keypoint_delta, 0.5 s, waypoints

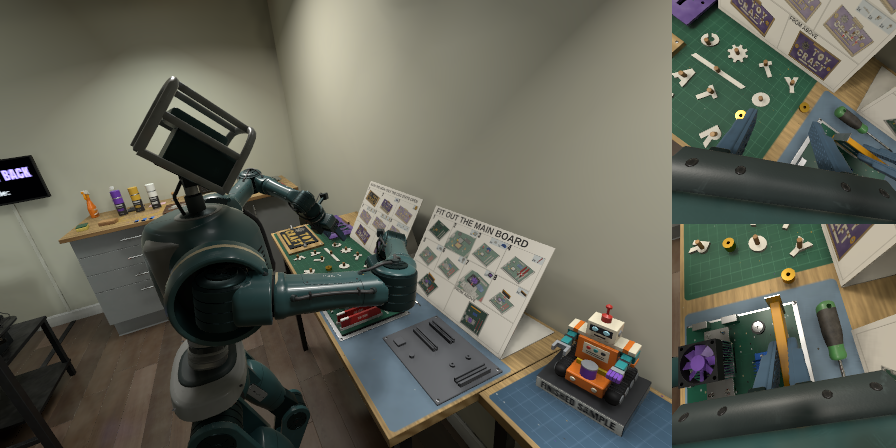R 68 557 921, -22 80 55, 93 0 37, 11. L -63 457 1064, 39 82 42, 73 0 -69, 67. Base. Camera 643, -5 36 93, 99 13 0

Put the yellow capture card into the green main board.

R498503511515511489495511480 L500500500 B500500500
